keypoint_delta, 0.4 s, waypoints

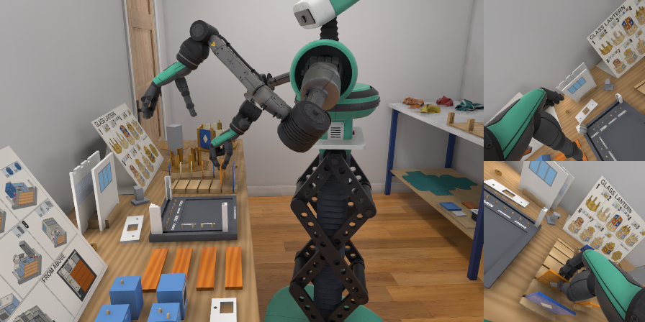R -81 423 1316, 0 100 0, -100 0 6, 0, tips 15 39 124, 23 53 125, 6 53 125, -10 40 63, -21 39 57. L -190 177 1016, 1 100 -1, 100 -1 -9, 96, tips 15 12 123, 21 -106 124, 4 -106 125, -13 -107 122, -28 -104 102. Base. Camera 513, -1 30 96, 100 2 0

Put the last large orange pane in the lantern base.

R500449500504499499495499500t502519492i498490496m500491495r500501495l500501496 L500500500 B500500500
